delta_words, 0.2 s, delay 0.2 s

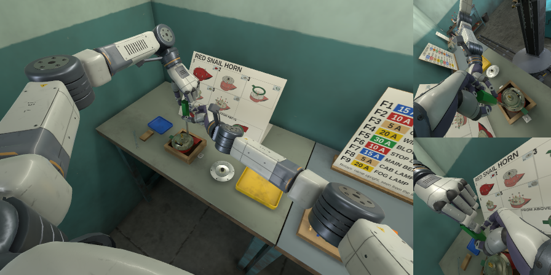R -72 483 553, -88 31 35, 37 0 93, 12, tips 15 27 124, 15 63 125, 7 45 63, -10 43 56, -22 41 51. L -76 442 553, 1 100 0, -74 1 68, 24, tips 15 -19 125, 16 -74 126, 6 -43 74, -10 -40 66, -21 -39 60. Base. Head 24 48. Camera 647, 0 74 67, 100 0 0

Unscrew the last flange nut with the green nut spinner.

R right 0 close 12t501513497i502487496m500500500r500499500l501499501 L left 1 up 2 cw 11 tipleft 1 close 1t500500500i500500500m500500500r500500500l500500499 B500500500 E499500
